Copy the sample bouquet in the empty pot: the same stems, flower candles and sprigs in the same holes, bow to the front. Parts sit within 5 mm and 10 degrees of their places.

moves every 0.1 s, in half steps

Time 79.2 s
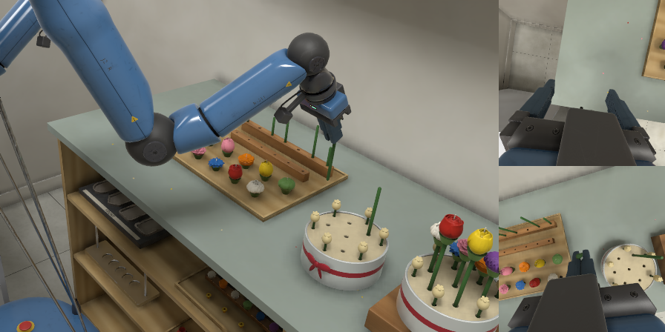C531 R557630497539586532563500422005e466620464 L407639593527591531568504427094e347628525

R536502400
R535506404
R533510410
R524518436
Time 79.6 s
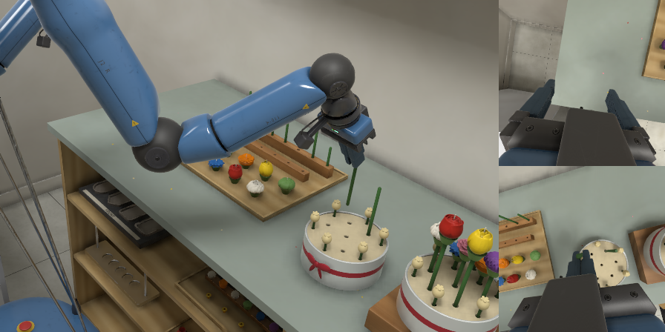C531 R564632479539586532563500422005e471618457 L407638593527591531568504427094e347628525

R512524464
R504516485
R501506496
hold
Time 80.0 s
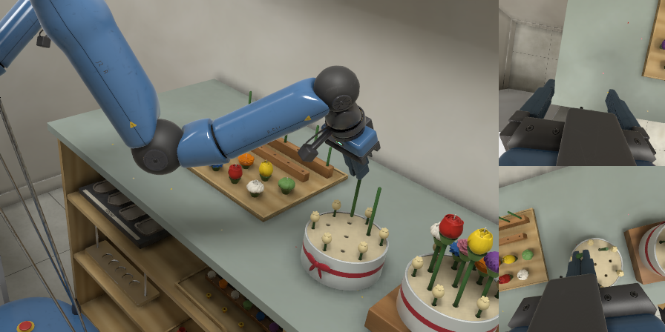C531 R566635474539587532563500422005e471618455 L407639593527591531568504427094e347628525

hold
R500506500
R498512499
R498514499
